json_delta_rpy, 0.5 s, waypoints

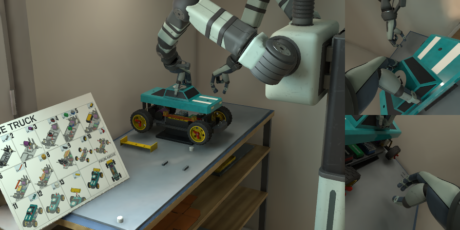R 432 -236 149, 0 0 -100, 100 -1 0, 23, tips 12 21 104, 20 57 105, 5 58 105, -9 34 55. L 492 -37 195, -1 2 -100, 1 100 2, 81, tips 12 13 102, 18 -89 104, 4 -87 106, -10 -86 103. Base. Camera -383 1565 772, 47 -81 -35, -87 -49 -1

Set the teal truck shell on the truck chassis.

{"right": {"position": {"x": -0.4, "y": 0.9, "z": 0.4}, "rotation": {"roll": 0.1, "pitch": -0.1, "yaw": 0.0}, "grip": 0.30, "thumb": {"thumb_x": 0.1, "thumb_y": 0.1, "thumb_z": 0.0}, "index": {"index_x": 0.0, "index_y": -0.1, "index_z": 0.0}, "middle": {"middle_x": 0.0, "middle_y": 0.6, "middle_z": 0.1}, "ring": {"ring_x": 0.0, "ring_y": -0.4, "ring_z": -0.5}}, "left": {"position": {"x": 1.2, "y": -6.2, "z": -34.0}, "rotation": {"roll": -0.3, "pitch": -0.1, "yaw": 0.0}, "grip": 0.91, "thumb": {"thumb_x": -1.9, "thumb_y": -16.2, "thumb_z": 3.4}, "index": {"index_x": -0.7, "index_y": 11.7, "index_z": 2.6}, "middle": {"middle_x": 0.2, "middle_y": 6.9, "middle_z": 0.7}, "ring": {"ring_x": 0.0, "ring_y": 3.7, "ring_z": 0.5}}, "base": {"forward": 0.0, "left": 0.5, "turn_left": 0.0}}
